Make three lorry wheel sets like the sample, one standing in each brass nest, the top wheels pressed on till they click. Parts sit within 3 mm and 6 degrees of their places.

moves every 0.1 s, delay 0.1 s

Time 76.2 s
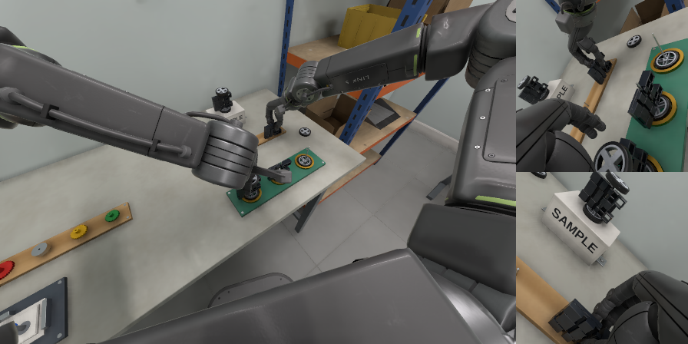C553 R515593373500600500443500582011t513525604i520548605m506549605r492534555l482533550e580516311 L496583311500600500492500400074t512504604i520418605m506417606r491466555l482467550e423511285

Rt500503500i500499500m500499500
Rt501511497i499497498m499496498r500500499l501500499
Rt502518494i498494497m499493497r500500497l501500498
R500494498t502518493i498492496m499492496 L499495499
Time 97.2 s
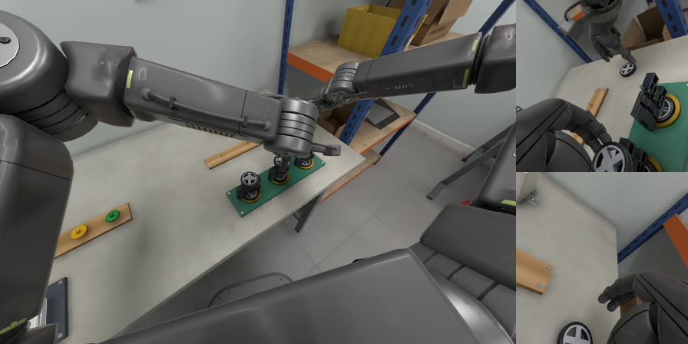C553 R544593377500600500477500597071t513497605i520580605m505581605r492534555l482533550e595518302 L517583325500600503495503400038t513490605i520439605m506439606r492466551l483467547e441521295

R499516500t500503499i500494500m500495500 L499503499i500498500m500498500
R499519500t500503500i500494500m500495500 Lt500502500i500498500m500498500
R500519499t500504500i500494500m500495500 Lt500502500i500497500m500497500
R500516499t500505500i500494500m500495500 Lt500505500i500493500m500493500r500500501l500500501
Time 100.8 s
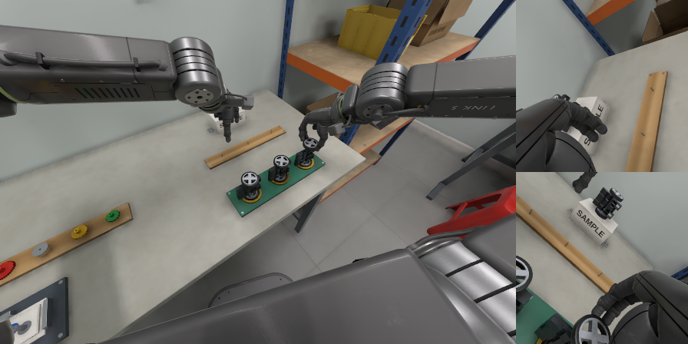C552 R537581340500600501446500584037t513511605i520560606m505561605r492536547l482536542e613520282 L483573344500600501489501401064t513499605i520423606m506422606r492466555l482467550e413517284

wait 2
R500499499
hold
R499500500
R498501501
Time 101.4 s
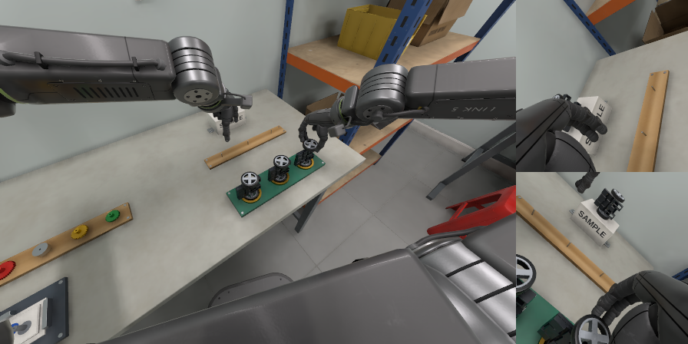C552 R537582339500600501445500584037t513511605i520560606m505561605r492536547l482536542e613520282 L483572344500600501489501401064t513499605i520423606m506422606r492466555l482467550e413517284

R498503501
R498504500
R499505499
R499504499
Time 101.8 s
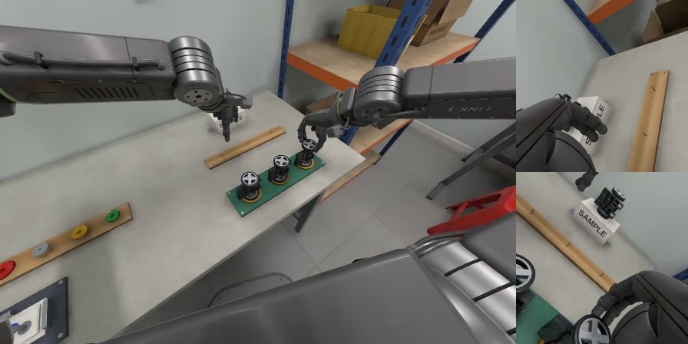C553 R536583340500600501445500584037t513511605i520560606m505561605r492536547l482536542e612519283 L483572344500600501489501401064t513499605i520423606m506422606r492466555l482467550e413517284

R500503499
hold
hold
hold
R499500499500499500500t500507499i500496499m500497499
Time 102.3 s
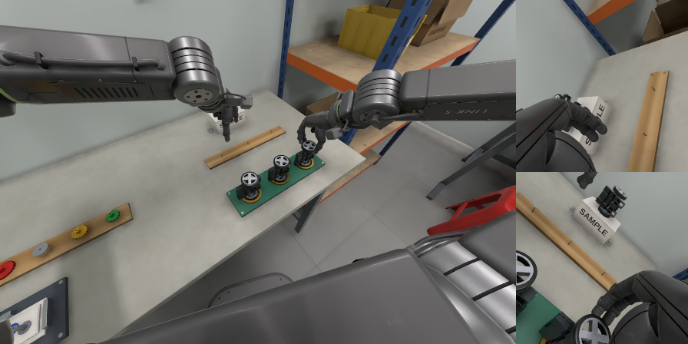C552 R536584340500600501445500584037t513511605i520560606m505561605r492536547l482536542e612520284 L483572344500600501489501401064t513499605i520423606m506422606r492466555l482467550e413517284

Rt499500500i500499500m500499500
R499499499500498500500t500499500i500501500m500501500
R500498499t500499500i500502500m500502500
R500493499500500500500t500499500i500503500m500503500
R499488499t500498500i500503500m500503500
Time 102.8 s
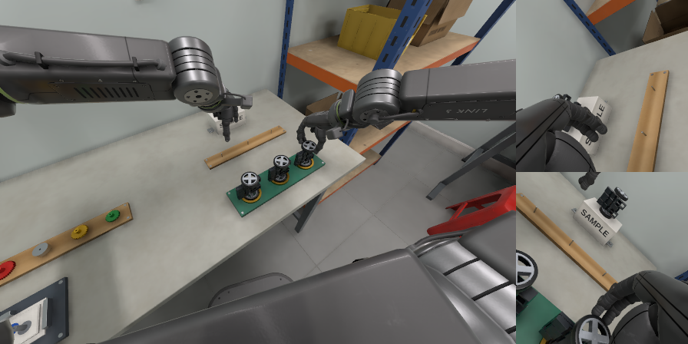C552 R536584340500600500444500583041t513509605i520562606m505563605r492536547l482536542e612520283 L483572344500600501489501401064t513499605i520423606m506422606r492466555l482467550e413517284

R497485502500502500500t500493500i500511500m500509500r500500502l500499503
R494486507t500495500m500509500r500499503l500499502
R491490513t500498500r500499506l500499503
R488494517t500501500r500499505l501498503
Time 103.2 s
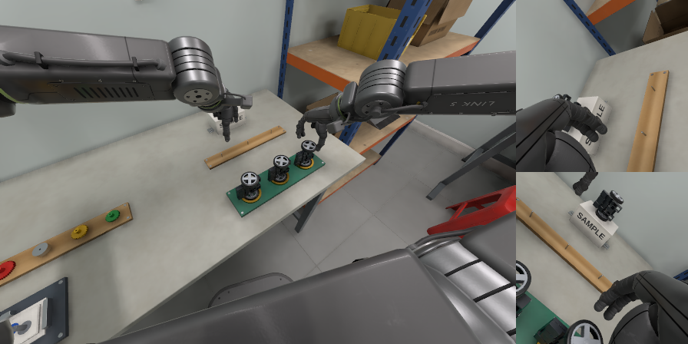C552 R535580341500600500445500584056t513504605i520572606m505572605r492535549l481535544e610516284 L483572344500600501489501401064t513499605i520423606m506422606r492466555l482467550e413517284

R489500515r500500503l501498503
R491504511r500500502l501499503
R495508506r500500502
R497509502
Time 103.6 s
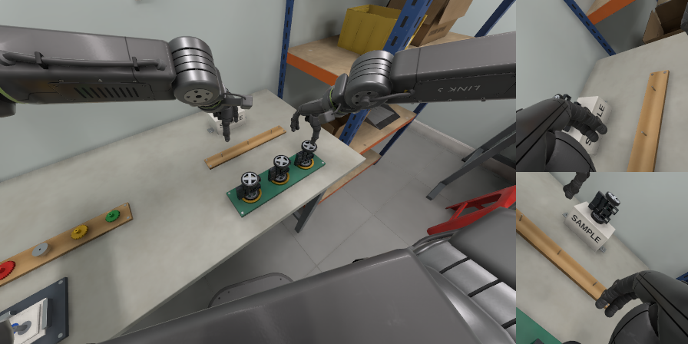C553 R533580346500600500446500584056t513505605i520573606m505573605r492534554l482533548e606513288 L483572344500600501489501401064t513499605i520423606m506422606r492466555l482467550e413517284

R499510500l500500501
R499510499r500499501l500500501
R499510498
R500512499
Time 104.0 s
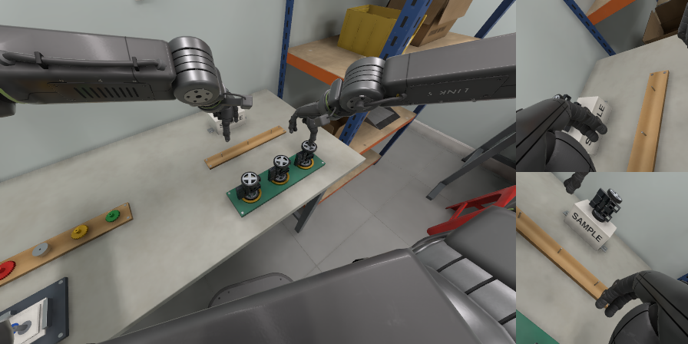C552 R532582347500600500445500584057t512504604i520573606m505573605r492534556l482533550e605514290 L483572344500600501489501401064t513499605i520423606m506422606r492466555l482467550e413518284

R501514499t501502500
R502515500
R502516500t503506501
R502517501t503507501
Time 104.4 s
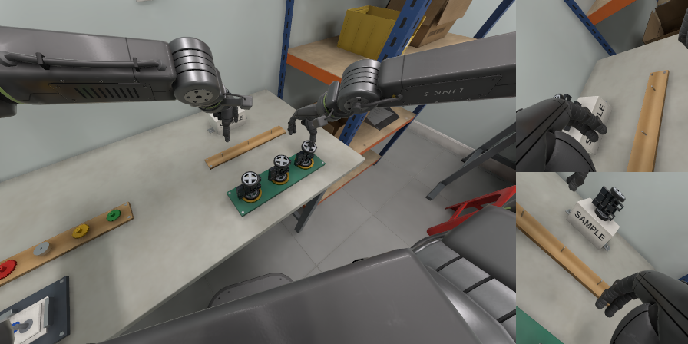C552 R532583347501600499445502584061t510500604i520573606m505573605r492533556l482533550e604513291 L483572344500600501489501401064t513499605i520423606m506422606r492466555l482467550e413518285

Rt504510501 L500501501
R503514501t505513501
R501500501500500500500t506512501i500503500m500503500
Rt506513501
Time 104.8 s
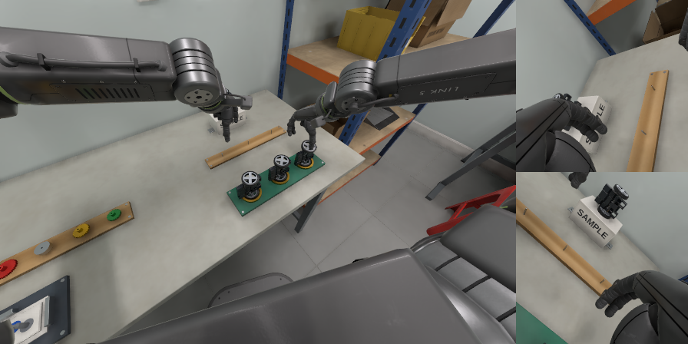C552 R532584347503600497445504584065t510496604i520574606m505573605r492533556l482533550e603512292 L483573344500600501489501401064t513499605i520423606m506422606r492466555l482467550e413518285

Rt506513501
Rt505513501
Rt504514501
Rt504514501
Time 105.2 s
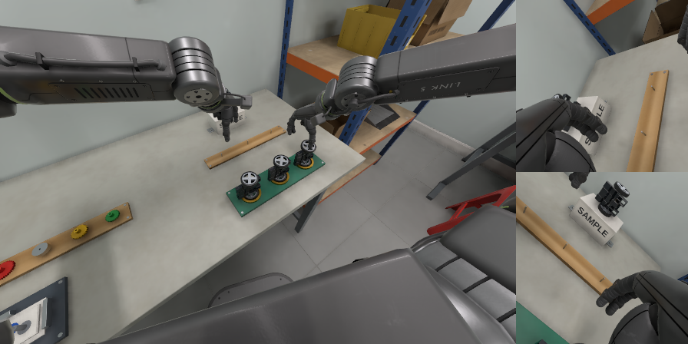C552 R532583347503600496445505584065t513499604i520576606m505576605r492533556l482533550e602512291 L482572344500600501489501401064t513499605i520423606m506422606r492466555l482467550e413518284

R500498500503500503500t503514501
R502492500505500504500
R504488497506500505500t502513500
R507488493
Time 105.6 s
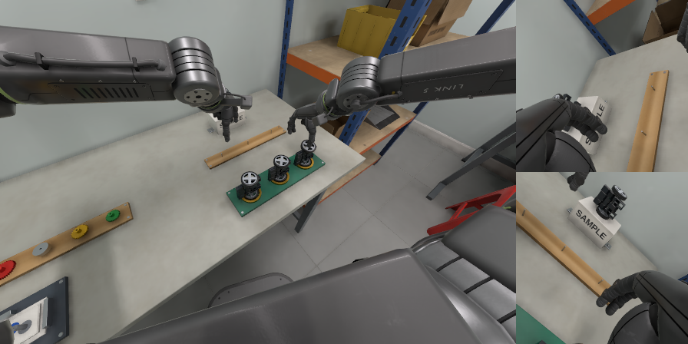C552 R532582347501600499445502584057t515507605i520576606m505576605r492533556l482533550e605513289 L482573344500600501489501401064t513499605i520423606m506422606r492466555l482467550e413518284

R509491487t499501500 L500499499
R512495481t497492500
R511501481t497490500
R508507484
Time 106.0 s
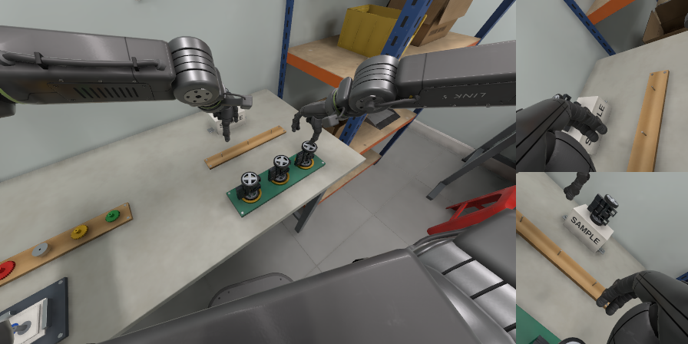C552 R535579343498600502445497584055t514508605i520576606m505576605r492533556l482533550e611517283 L483572344500600501489501401064t513499605i520423606m506422606r492466555l482467550e413518284

R505509490t499496500
hold
R500503497
hold
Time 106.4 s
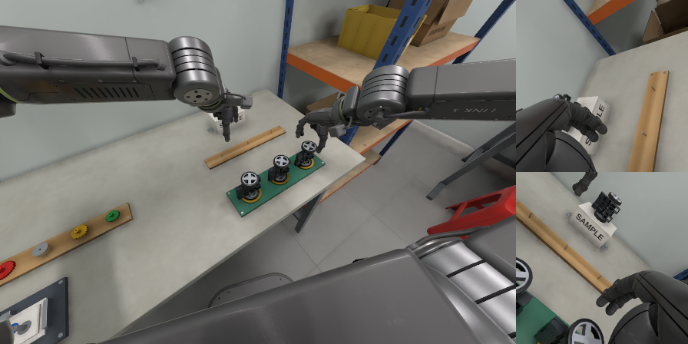C553 R537582340498600502445497584061t513502605i520576606m505576605r492533556l482533550e613520282 L483573344500600501489501401064t513499605i520423606m506422606r492466555l482467550e413518284

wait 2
R500500499t500498500i500501500
R500504499t500503500i500497500m500495500
R500508498
R500508498t500503500m500495500
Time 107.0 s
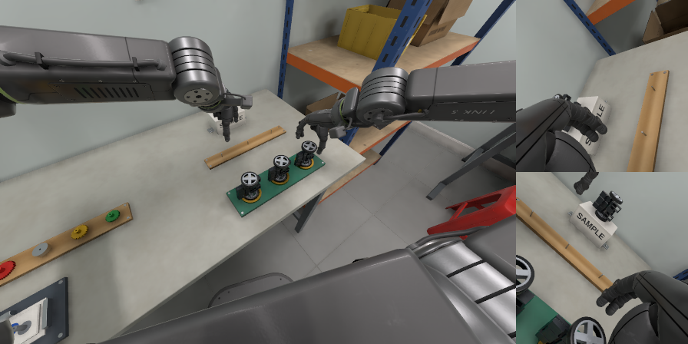C552 R537583340498600502445497584059t513503605i520575606m505574605r492533556l482533550e613520282 L483573344500600501489501401064t513499605i520423606m506422606r492466555l482467550e413518284

Rt500503500i500497500m500495500
Ri500497500m500495500
Rt500503500i500497500m500495500
R499500499t500503500i500496500m500495500
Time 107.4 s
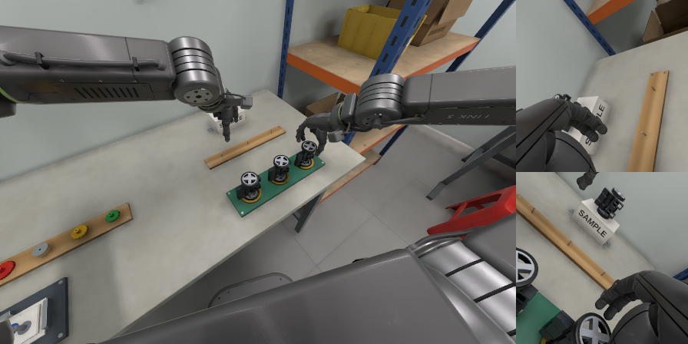C552 R537584340498600502445497584050t513506605i520571606m505567605r492533556l482533550e613521282 L483573344500600501489501401064t513499605i520423606m506422606r492466555l482467550e413518284

Ri500496500m500495500
R499497499501497500500t500503500i500496500m500495500
R500495499501495500500t500503500i500495500m500495500
R500494499t500504500i500494500m500495500
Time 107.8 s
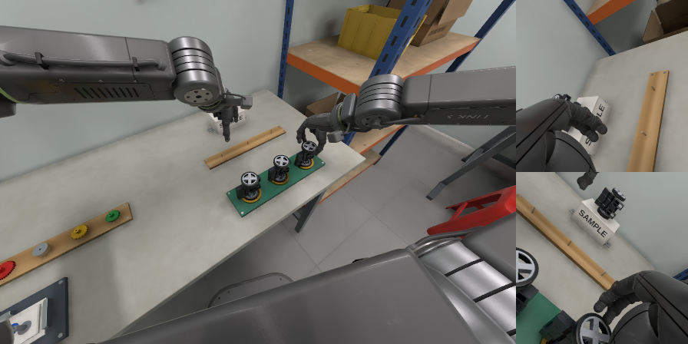C553 R537584340498600502444497583042t513509605i520567606m505562606r492533556l482533550e613521282 L483573344500600501489501401064t513499605i520423606m506422606r492466555l482467550e413518284

R500496499500497500500t500499500i500494500m500500499
Ri500494499m500501499
Ri500493500
Rt500503500i499498500m500499500
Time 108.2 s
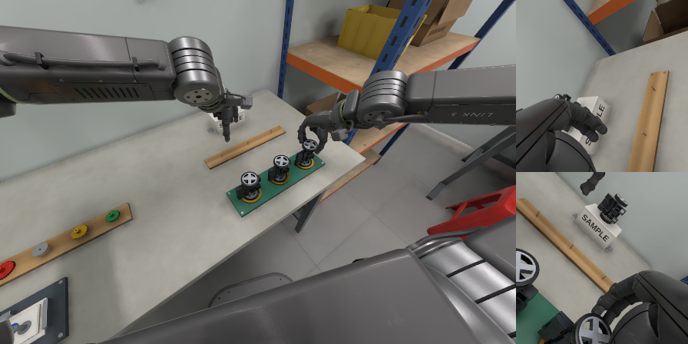C552 R537583340498600503441497581040t513508605i520560605m505561605r492533556l482533550e614521282 L483573344500600501489501401064t513499605i520423606m506422606r492466555l482467550e413518284

Rt500509499i499498499m500496499r500500498l500500499
Rt501514499i499496499m500494499l500500498
R499497498i499494499r500500497l501500498
R499494498t501513498i499491498m500493498l501500498
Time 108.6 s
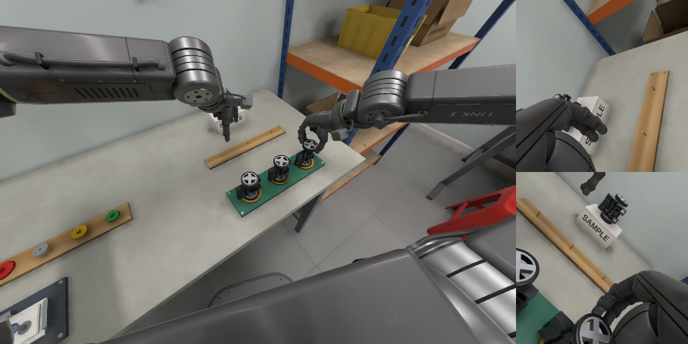C552 R537583340498600502441497581037t513510605i520560606m505560605r492533554l482533548e614521282 L483573344500600501489501401064t513499605i520423606m506422606r492466555l482467550e413518284

Rt500509499i499493499m500495499r500500498l501500498
Rr500500498l500500498
R500498499t501510499r500500498l500500498
Rr500500498
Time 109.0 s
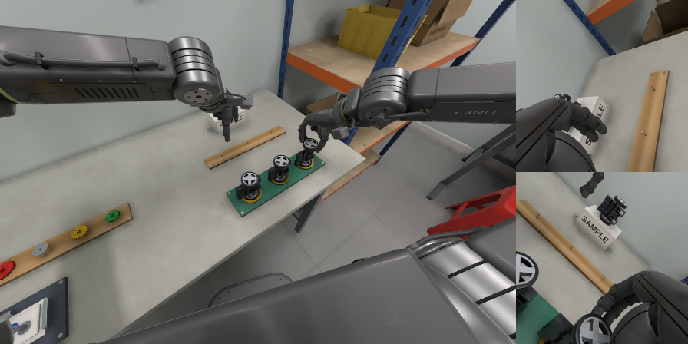C552 R537582340498600502441497581037t512510604i520559606m505559605r492533552l483533546e614521281 L483573344500600501489501401064t513499605i520423606m506422606r492466555l482467550e413518284

hold
Rr500501498l500501499
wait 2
R499500499501500501500
R499502499r500501499l500501499
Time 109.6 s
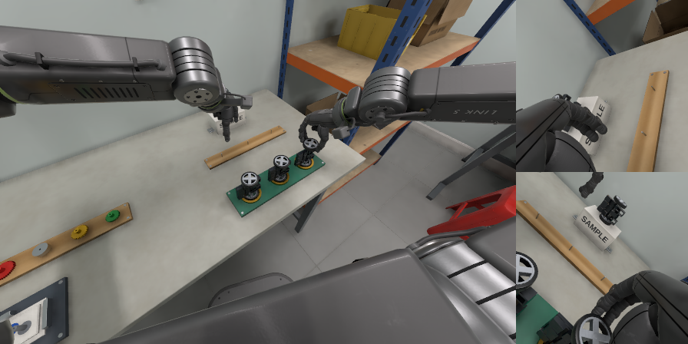C552 R537582340498600503441497581037t513509604i520559606m505559605r492534549l482534544e614521281 L483573344500600501489501401064t513499605i520423606m506422606r492466555l482467550e413518284

R499504499
R499505499
R499505499
Rr499501499
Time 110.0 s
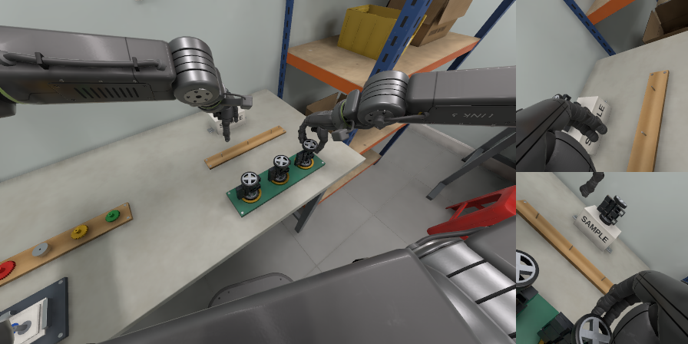C552 R537583340497600503441496581037t513509604i520559606m505559605r492535548l482535543e614522282 L483573344500600501489501401064t513499605i520423606m506422606r492466555l482467550e413518284

hold
hold
hold
hold
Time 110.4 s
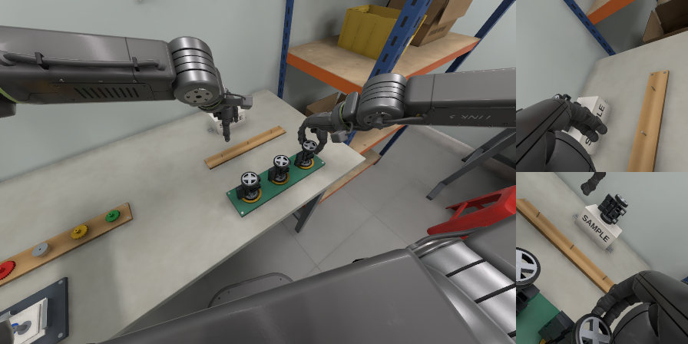C552 R537584340497600503441496581037t513509604i520559606m505559605r491536547l482535543e614522282 L483573344500600501489501401064t513499605i520423606m506422606r492466555l482467550e413518284

hold
Rt500508500i500496499m500497499
R500499498500499500500t500503500i500499500m500499500
Rt500499500i500501500m500501500
R500498499501498500500t500499500i500501500m500501500
R499493499500500500500t500498500i500502500m500502500
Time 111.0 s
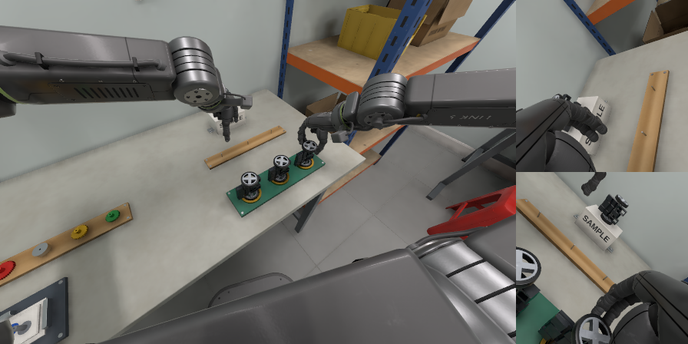C552 R537584340497600503441496580040t513508605i520560606m505560605r491536547l482535543e614522282 L483573344500600501489501401064t513499605i520423606m506422606r492466555l482467550e413518284

R499488499500501500500t500498500i500503500m500503500
R496485502t500495500i500507500m500507500r500499501l500500501
R493485507500501499500t500493500i500513499m500512500r500499504l500499503
R490489513499501498500t500497500i500510499r500499503
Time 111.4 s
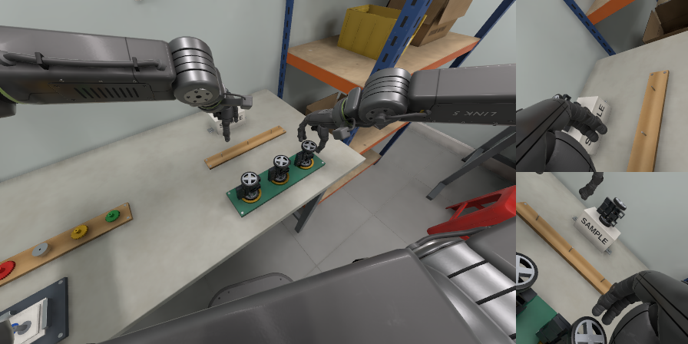C552 R536581340497600503441496581049t513504605i520566606m505566605r491535548l482535544e613520282 L483573344500600501489501401064t513499605i520423606m506422606r492466555l482467550e413518284

R487494517498500498500t500501500l501498503
R487499516t500503500r500498503l501499503
R490504511499500499500l501499502
R494507506
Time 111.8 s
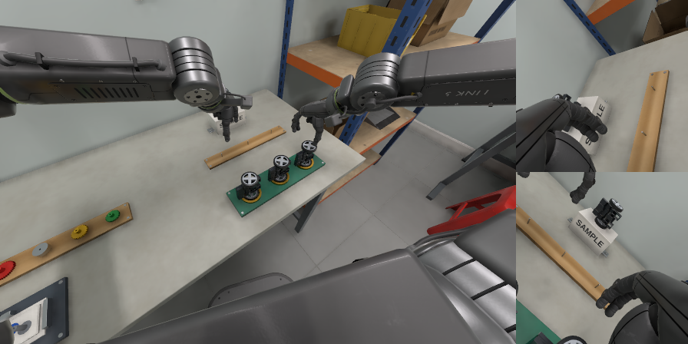C553 R533579345499600501441499581057t513504605i520574605m505574605r491533552l482533548e607514287 L483573344500600501489501401064t513499605i520423606m506422606r492466555l482467550e413518284

R497509502t500501500r500500502l500500501
R499510500l500500501
R499510499l500500501
R499510499r500501501l500500501
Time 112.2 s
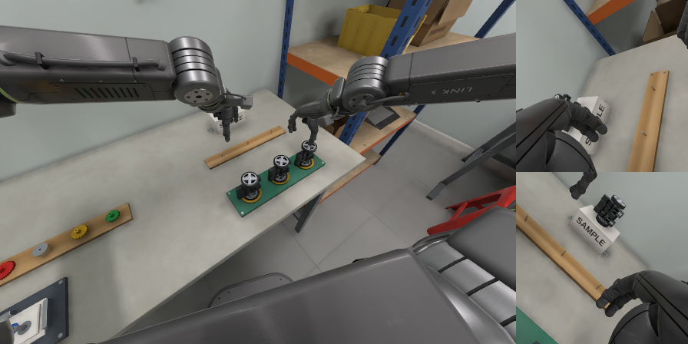C552 R532582347499600501441499581057t513504604i520574605m505574605r491533555l482532549e605513289 L483573344500600501489501401064t513499605i520423606m506422606r492466555l482467550e413517284

R500513499
R501515500t501502500
R502517500t502503500
R502517500t503507501
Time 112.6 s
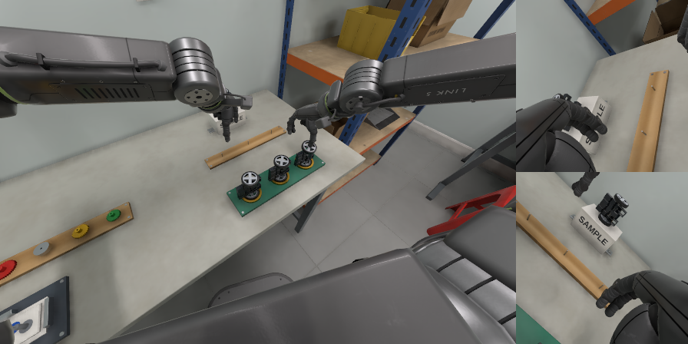C552 R531583347500600500441500581062t510500604i520574605m505574605r492534555l482532550e604513291 L483573344500600501489501401064t513499605i520423606m506422606r492466555l482467550e413518285

R502517501t504509501
R500501501500500500500t505508501i500501500m500502500
Rt506510501
Rt507510501m500501500 L501500501
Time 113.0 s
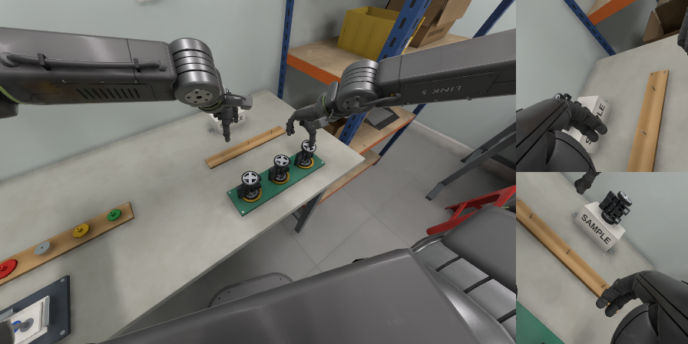C552 R531583347503600498441503581063t509499604i520574605m505575605r492534555l482532550e603512291 L483573344500600501489501401064t513499605i520423606m506422606r492466555l482467550e414518285

Rt506511501
Rt505512501
Rt505512501
R500500500t505512501
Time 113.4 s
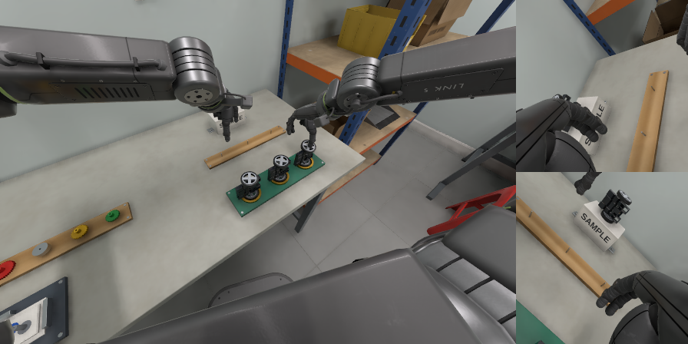C552 R531583347502600498441502581062t512500604i520575605m505575605r492534555l482532550e603512290 L483573344500600501489501401064t513499605i520423606m506422606r492466555l482467550e413518284

R500500500t505513500
R501499499
R501499499t504512500
R501499499
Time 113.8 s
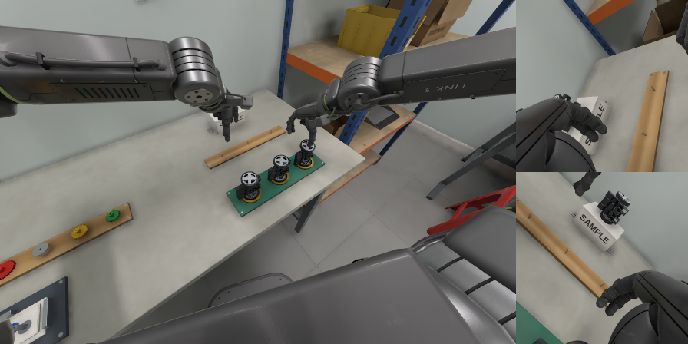C552 R531582347502600499441502581058t514504604i520575605m505575605r492534555l482532550e604512290 L483573344500600501489501401064t513499605i520423606m506422606r492466555l482467550e413518284

R501499499
R500499499
R500498498t501505501
Rt501503501
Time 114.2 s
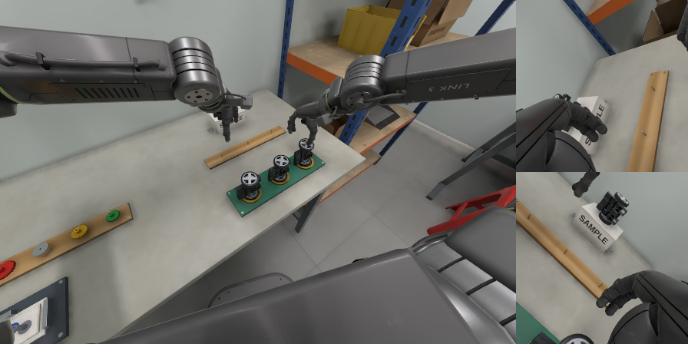C552 R532582346501600499441502581053t515509604i520575605m505575605r492534555l482532550e604512289 L483573344500600501489501401064t513499605i520423606m506422606r492466555l482467550e413518284

R500498499t500501500
R500495499501500501500t499500500
R502492498501500502500t499498500
R504490494t498495500
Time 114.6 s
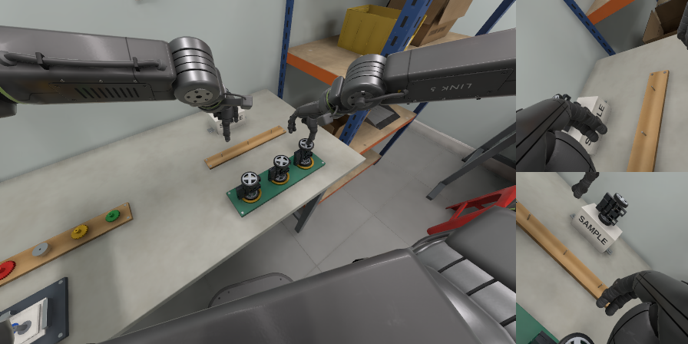C553 R532581346501600499441501581053t515510605i520575605m505575605r492534555l482532550e605512288 L483573344500600501489501401064t513499605i520423606m506422606r492466555l482467550e413518284

R508492489501500501500t498494499
R511495483
R512500481
R510505484
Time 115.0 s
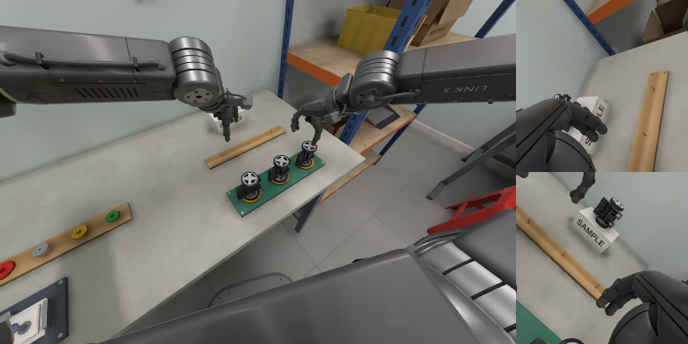C553 R535579343499600500441499581058t513504604i520575605m505575605r492534555l482532550e610516283 L483573344500600501489501401064t513499605i520423606m506422606r492466555l482467550e413518284

R507509488
hold
hold
hold
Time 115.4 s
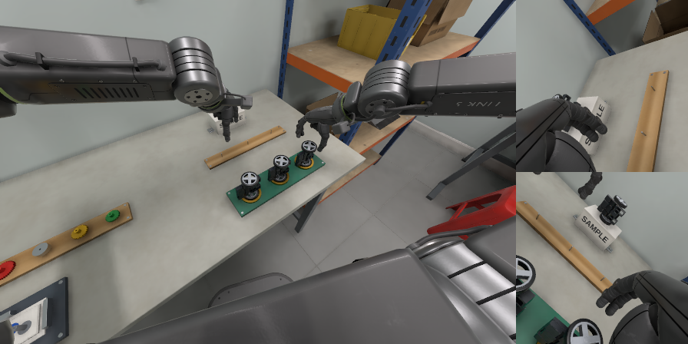C552 R537581340499600500441499581059t513503604i520575605m505575605r492534555l482532550e612519281 L483573344500600501489501401064t513499605i520423606m506422606r492466555l482467550e413518284

hold
hold
hold
hold
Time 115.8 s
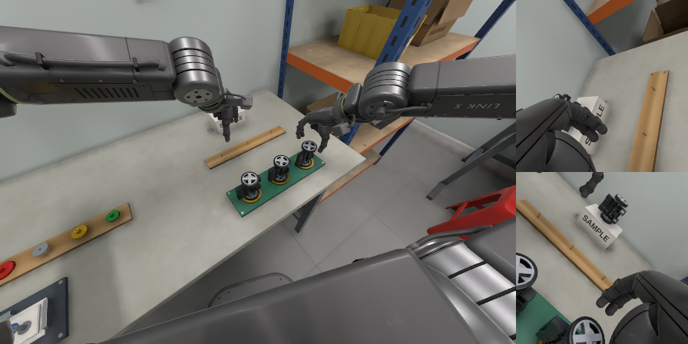C552 R537581340499600500441499581059t513503604i520575605m505575605r492534555l482532550e613519281 L483573344500600501489501401064t513499605i520423606m506422606r492466555l482467550e413518284

hold
hold
hold
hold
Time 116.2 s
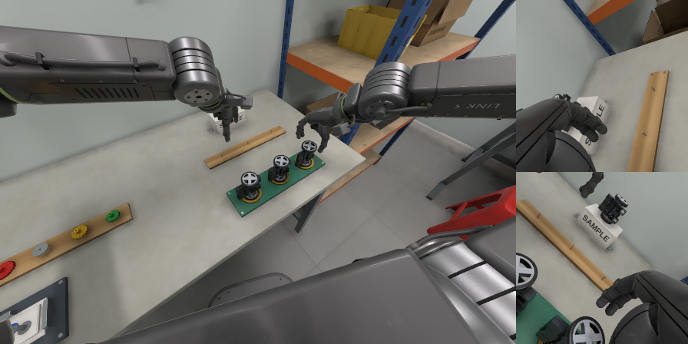C552 R537581340499600500441499581059t513503604i520575605m505575605r492534555l482532550e613519281 L483573344500600501489501401064t513499605i520423606m506422606r492466555l482467550e413518284

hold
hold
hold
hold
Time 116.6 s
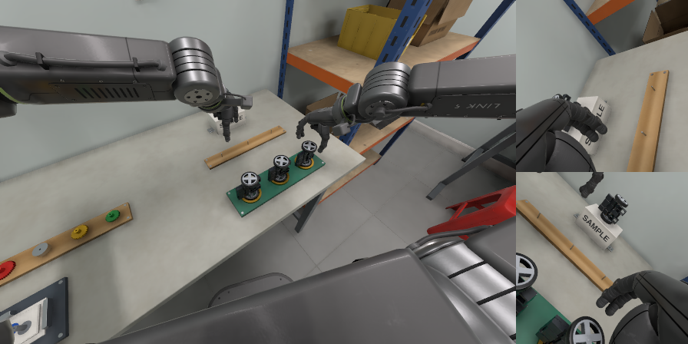C552 R537581340499600500441499581059t513503604i520575605m505575605r492534555l482532550e612519281 L483573344500600501489501401064t513499605i520423606m506422606r492466555l482467550e413518284

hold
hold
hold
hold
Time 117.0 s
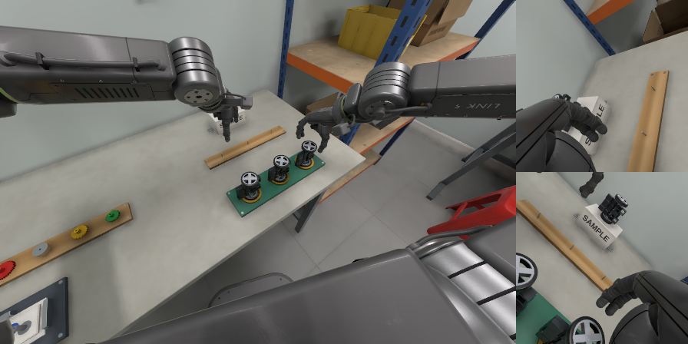C552 R537581340499600500441499581059t513503604i520575605m505575605r492534555l482532550e612519281 L483573344500600501489501401064t513499605i520423606m506422606r492466555l482467550e413518284

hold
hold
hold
R499500499t500502500i500498500
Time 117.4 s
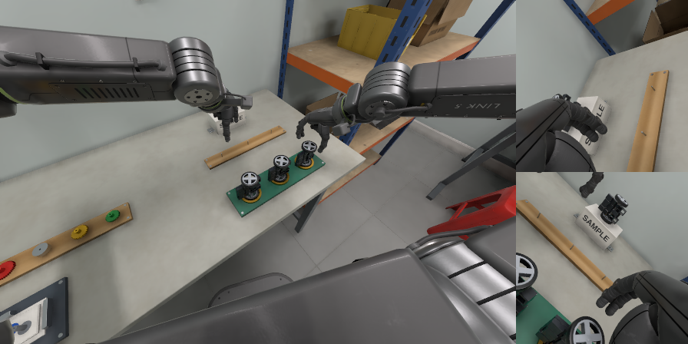C552 R537581340499600500441499581059t513503604i520575605m505575605r492534555l482532550e612519281 L483573344500600501489501401064t513499605i520423606m506422606r492466555l482467550e413518284

R499504499t500507500i500494500m500495500
R499509499
R500509499t500506500i500494500m500495500
Rt500505500i500495500m500495500
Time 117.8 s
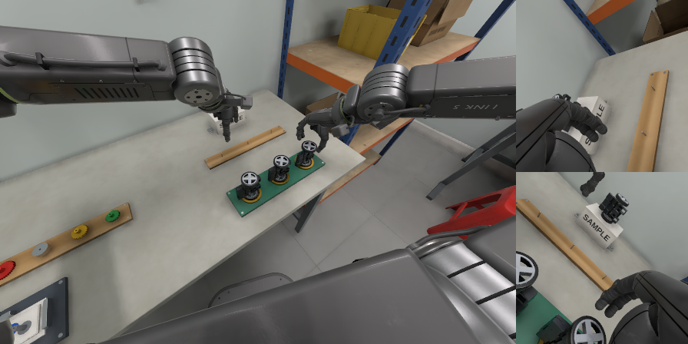C552 R537583340499600500441499581048t513509604i520569605m505571605r492534555l482532550e612519282 L483573344500600501489501401064t513499605i520423606m506422606r492466555l482467550e413518284

Rt500504500i500495500m500495500
Rt500504500i500495500m500495500
R499500498t500499500i500495500m500495500
Ri500501500m500495500
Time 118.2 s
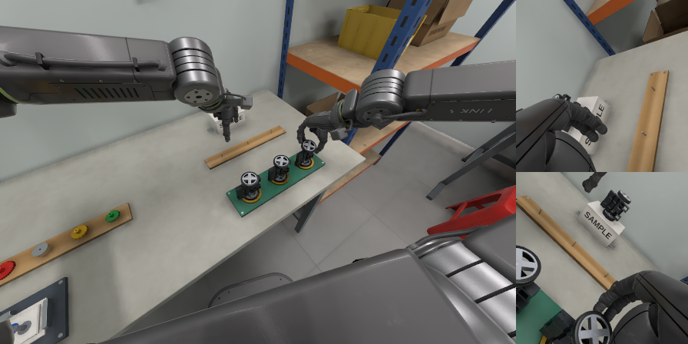C552 R537584340499600500441499581040t513512604i520564605m505565605r492534555l482532550e612519282 L483573344500600501489501401064t513499605i520423606m506422606r492466555l482467550e413518284

R499497499m500495500
R500495499t500505500i499498500m500499500
R500495499t500511500i499495500m500498499r500500498l500501499
Rt500509500l501500498
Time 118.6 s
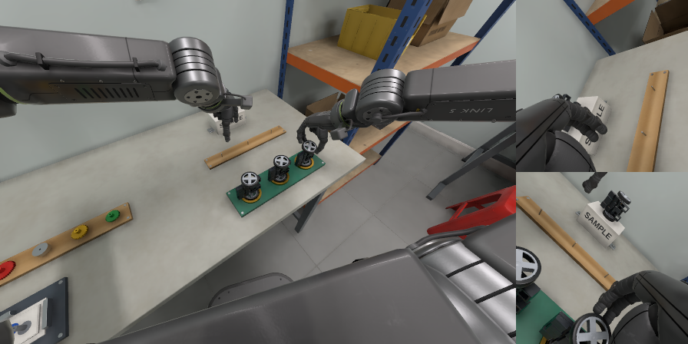C553 R537583340499600500441499581037t513513604i520563605m505562606r492534555l482532550e612519282 L483573344500600501489501401064t513499605i520423606m506422606r492466555l482467550e413518284

Rt500508499i500495499m500496499r500500497l501500498
Rt501507499i500494499m500495499l501500498
Rt501506499m500495499r500500498l501500498
Rt500506499i500495500m500496499r500500498
